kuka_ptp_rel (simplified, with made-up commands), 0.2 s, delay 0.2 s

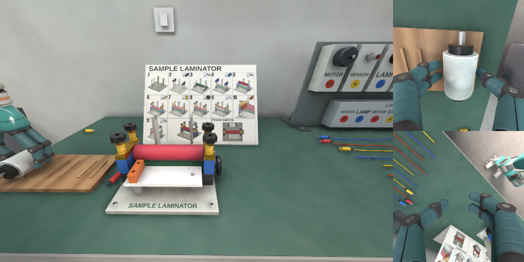R joints 118 98 -108 114 107 -79 -101, 383 -384 231, 1 1 -100, -71 70 0, 34, tips 0 -26 145, 12 25 147, -12 25 147. L joints 67 75 -73 78 -88 73 107, 487 451 41, -2 1 -100, 2 100 1, 60, tips 0 39 146, 12 -38 147, -12 -38 146. Torso joints 480. Base. Head 0 26. Camera 200 0 266, 90 0 -44, 0 -100 0

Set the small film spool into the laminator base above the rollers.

R: GRIP(34.1)
L: PTP_REL {A1 -0.02, A2 -0.04, A3 -0.01, A4 -0.05, A5 -0.01, A6 -0.02, A7 -0.02}
L: GRIP(45.9)
L: SET_thumb({thumb_x 0.0, thumb_y -0.3, thumb_z -0.5})
L: SET_index({index_x 0.0, index_y 2.8, index_z 0.0})
L: SET_middle({middle_x 0.0, middle_y 2.8, middle_z 0.0})
